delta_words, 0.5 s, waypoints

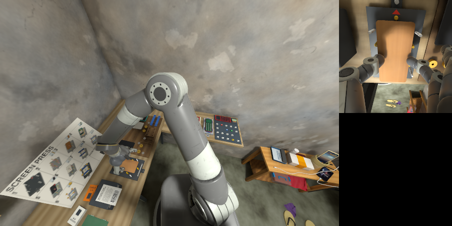R -286 756 250, 0 100 1, 22 -1 97, 45, tips 0 -35 176, 30 98 175, 0 34 178, -30 95 177. Base. Camera 831, 0 74 67, 100 0 0

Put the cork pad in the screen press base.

R down 15 tipleft 1 close 15t500511497i500500500m500482495r500500500 B500500500
